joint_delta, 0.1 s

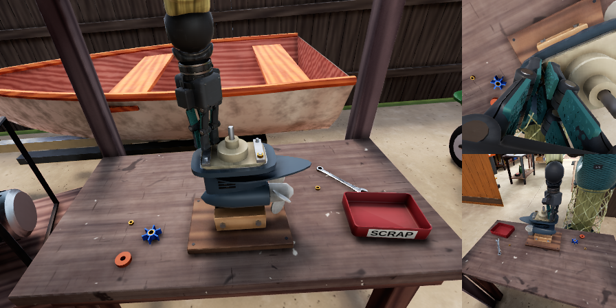R joints 136 5 12 108 -24 -32 54, 714 -156 257, 0 0 -100, -47 -88 0, 8. Torso joints 703. Base. Camera 236 -331 553, 80 20 -56, 20 -98 -7

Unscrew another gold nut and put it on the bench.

R488550540501398478304492 B500500500
